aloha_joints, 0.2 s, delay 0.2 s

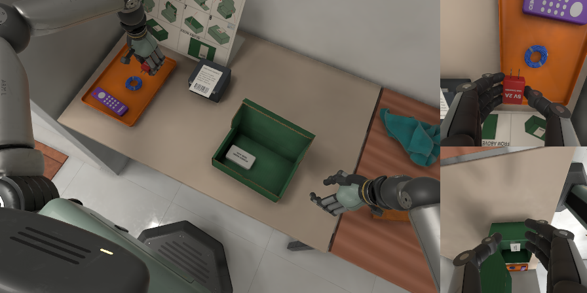R joints 112 63 -120 105 -61 25 -47, 506 -281 126, 0 41 -91, -100 -3 -1, 39, tips 0 -29 145, 23 27 146, 0 27 146, -23 27 147. L joints 109 48 -123 76 -74 17 29, 594 414 108, 0 -1 -100, -2 100 -1, 29, tips 0 24 144, 23 -23 147, 0 -24 147, -23 -23 146. Torso joints 680. Base. Camera 186 -109 942, 32 17 -93, 53 -85 2
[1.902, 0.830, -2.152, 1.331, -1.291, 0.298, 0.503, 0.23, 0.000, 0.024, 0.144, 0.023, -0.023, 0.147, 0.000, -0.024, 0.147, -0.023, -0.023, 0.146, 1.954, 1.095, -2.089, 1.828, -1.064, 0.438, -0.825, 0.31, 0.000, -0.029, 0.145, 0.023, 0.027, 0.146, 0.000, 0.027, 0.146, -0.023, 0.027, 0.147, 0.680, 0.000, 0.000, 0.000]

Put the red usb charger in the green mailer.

[1.946, 0.858, -2.099, 1.671, -1.302, 0.221, 0.408, 0.12, 0.000, 0.005, 0.138, 0.023, -0.013, 0.143, 0.000, -0.013, 0.143, -0.023, -0.013, 0.143, 1.953, 1.095, -2.089, 1.827, -1.064, 0.438, -0.825, 0.31, 0.000, -0.029, 0.145, 0.023, 0.028, 0.146, 0.000, 0.027, 0.147, -0.023, 0.028, 0.147, 0.680, 0.000, 0.000, 0.000]
